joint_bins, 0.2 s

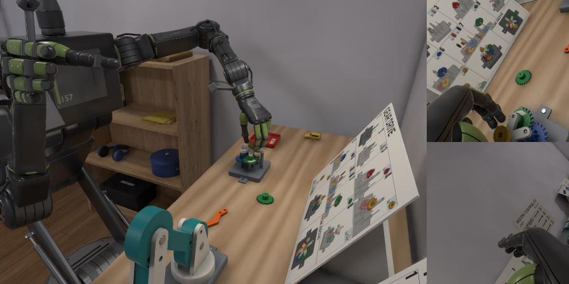R joints 40 10 -6 132 -17 -79 92, 538 -247 428, 95 32 -2, 32 -92 23, 96, tips 15 -12 123, 21 106 124, 4 106 125, -13 107 122, -28 104 102. L joints 112 64 -125 108 75 -38 30, 506 281 100, 1 1 -100, -93 38 0, 36, tips 14 -22 125, 23 -72 125, 6 -72 126, -10 -40 66, -22 -39 59. Torso joints 381. Base. Camera 878 -458 491, -52 74 -43, 82 57 -1

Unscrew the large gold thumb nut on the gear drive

131 128 128 128 129 126 127 255 128 128 128 128 128 128 128 128 128 128 128 128 128 128 128 117 130 144 110 194 127 25 95 128 128 128 128 128 128 128 128 128 128 128 128 128 128 128 125 128 128 128
